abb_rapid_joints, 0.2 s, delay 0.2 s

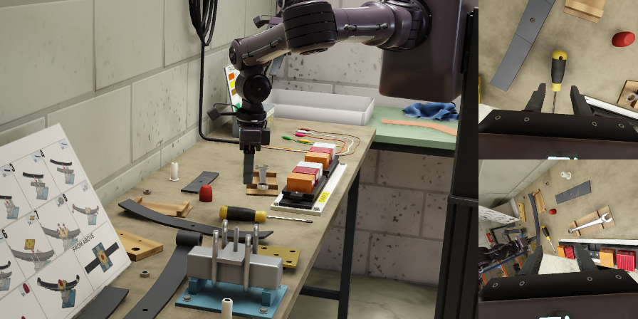R joints 120 52 -118 111 -39 33 -15, 475 -63 313, 0 66 -76, 0 -76 -66, 55. L joints 99 76 -117 122 -73 -8 -20, 359 319 109, 0 0 -100, 43 -91 0, 44. Torso joints 822. Base. Camera -347 1937 609, 40 -88 -25, -91 -42 5
T_ROB_R: MoveAbsJ [120.2,51.6,-117.5,111.1,-39.3,33.5,-15.4], vmax, fine, tool0;
T_ROB_R: g_MoveTo 55.3;
T_ROB_L: MoveAbsJ [98.7,75.9,-116.8,122.1,-72.8,-8.0,-20.3], vmax, fine, tool0;
T_ROB_L: g_MoveTo 43.5;
Set_torso [822.4];
Set_base [0.0,0.0,0.0];

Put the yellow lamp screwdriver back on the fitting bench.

T_ROB_L: MoveAbsJ [100.8,76.6,-114.7,123.5,-76.6,-5.8,-19.2], vmax, fine, tool0;
Set_base [-0.1,0.0,0.0];
